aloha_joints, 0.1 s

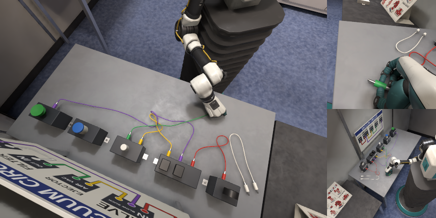R joints -10 9 113 36 -70 -9, 364 -168 -4, -11 33 -94, 95 31 0, 2, tips 18 33 106, 21 56 108, 6 44 71, -10 40 63, -21 39 57. Torso joints 449. Base. Camera 551 -508 718, -34 9 -94, 26 97 0
[-0.183, 0.165, 1.977, 0.624, -1.226, -0.161, 0.02, 0.018, 0.033, 0.106, 0.021, 0.056, 0.108, 0.006, 0.044, 0.071, -0.010, 0.040, 0.063, -0.021, 0.039, 0.057, 0.449, 0.000, 0.000, 0.000]

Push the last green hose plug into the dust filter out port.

[-0.181, 0.172, 2.013, 0.623, -1.255, -0.135, 0.00, 0.018, 0.034, 0.105, 0.020, 0.050, 0.105, 0.006, 0.044, 0.068, -0.010, 0.040, 0.061, -0.021, 0.040, 0.055, 0.449, 0.000, 0.000, 0.000]
